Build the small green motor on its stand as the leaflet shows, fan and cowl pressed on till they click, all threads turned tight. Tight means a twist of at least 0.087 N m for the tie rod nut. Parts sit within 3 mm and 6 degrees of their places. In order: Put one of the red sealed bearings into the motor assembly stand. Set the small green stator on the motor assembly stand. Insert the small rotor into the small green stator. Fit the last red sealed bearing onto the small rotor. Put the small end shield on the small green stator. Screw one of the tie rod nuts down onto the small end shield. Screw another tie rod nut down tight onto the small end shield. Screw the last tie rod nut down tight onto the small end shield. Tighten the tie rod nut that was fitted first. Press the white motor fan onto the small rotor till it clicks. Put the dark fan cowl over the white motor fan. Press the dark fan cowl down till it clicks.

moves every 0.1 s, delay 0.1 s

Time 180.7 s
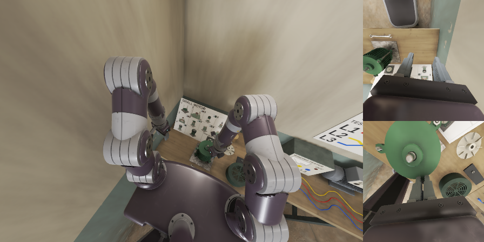C555 R551694314500600500593500538009e551567305 L471666337500600500422500562051e469544311

R500499498500504500500
R500499498500504500500
R500499498500504500500
R500499498500504500500
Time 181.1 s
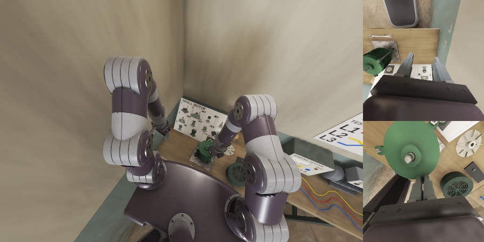C555 R551694314500600500594500534009e551567305 L471666337500600500422500562051e469544311

R500499498500504500500
R500499499500500500500
hold
hold
